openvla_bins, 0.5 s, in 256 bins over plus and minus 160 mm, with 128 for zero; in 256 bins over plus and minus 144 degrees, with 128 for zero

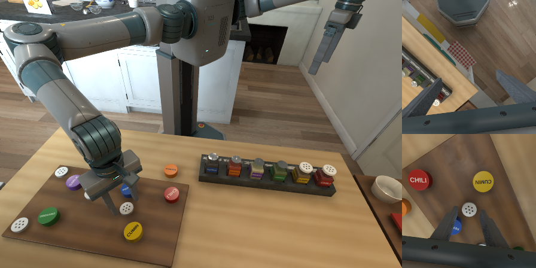R -217 196 573, -5 73 68, -71 45 -54, 52. L 409 -240 691, -5 73 68, 65 -49 57, 128. Base. Camera 593, 5 -73 -68

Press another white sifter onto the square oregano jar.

127 136 135 128 128 128 104 128 128 128 128 128 128 255 128 128 128
